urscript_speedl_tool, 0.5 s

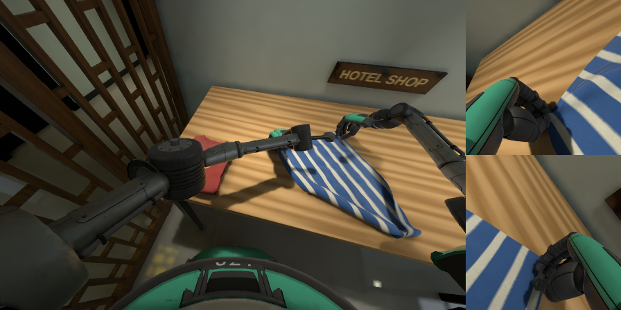R 477 496 478, -1 100 1, -26 -2 96, 8, tips 15 35 124, 21 57 125, 4 59 125, -13 58 122, -28 59 109. L 199 506 409, 0 100 5, 7 5 -100, 0, tips 16 -47 121, 20 -58 126, 3 -52 124, -13 -50 122, -28 -52 109. Base. Head 0 48. Camera 1322, 0 80 60, 100 0 0

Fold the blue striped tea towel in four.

speedl(in_tool([0.004, 0.001, 0.000, 0.02, 0.01, 0.01]), a=5) # right
rq_move(153) # right
set_thumb([-0.001, -0.027, 0.000]) # right
set_index([0.000, 0.027, 0.000]) # right
set_middle([0.000, 0.028, 0.000]) # right
set_ring([0.001, 0.026, 0.000]) # right
set_little([-0.001, 0.028, 0.000]) # right
speedl(in_tool([0.000, 0.000, 0.000, 0.00, 0.00, 0.00]), a=5) # left
rq_move(255) # left
set_thumb([-0.001, -0.002, -0.001]) # left
set_index([0.000, 0.000, 0.000]) # left
set_middle([0.000, 0.000, 0.000]) # left
set_ring([0.000, 0.002, 0.000]) # left
set_little([0.000, 0.000, 0.000]) # left
set_base([0.000, 0.000, 0.000])
set_head([0.00, 0.00])
